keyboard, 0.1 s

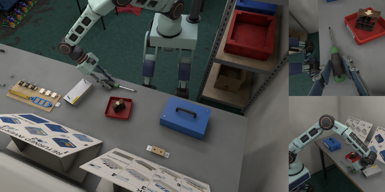R -239 850 630, 55 81 -20, -32 -1 -95, 38. Base. Camera 875, -5 84 53, 100 5 0

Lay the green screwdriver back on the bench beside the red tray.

> z8
